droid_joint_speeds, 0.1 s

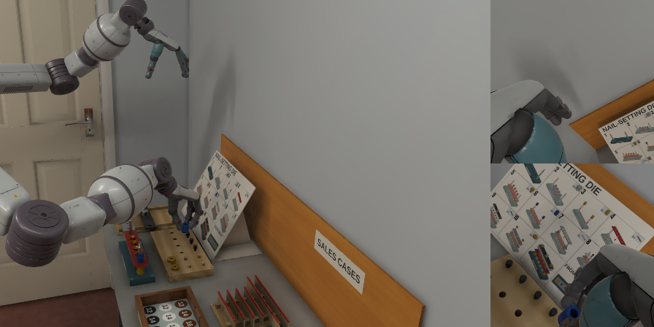R joints 57 50 -56 101 42 -60 35, 737 -239 146, 3 0 -100, 98 21 3, 14, tips 22 40 153, 34 73 155, 9 75 155. L joints 93 29 -47 90 50 -103 41, 800 131 586, 0 0 -100, -100 0 0, 119, tips 22 14 152, 30 -130 154, 6 -130 154. Torso joints 546. Base. Camera 236 -1608 888, 44 83 -34, 89 -45 5

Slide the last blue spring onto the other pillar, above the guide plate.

[-0.06, -0.02, 0.01, 0.50, -0.21, -0.36, 0.37, 1.00, 0.000, 0.011, 0.000, 0.000, 0.000, 0.000, -0.001, -0.010, 0.000, 0.00, 0.00, 0.00, -0.01, 0.00, 0.00, 0.00, 0.00, 0.000, 0.000, 0.000, 0.000, 0.000, 0.000, 0.000, 0.000, 0.000, 0.000, 0.000, 0.000, 0.00]
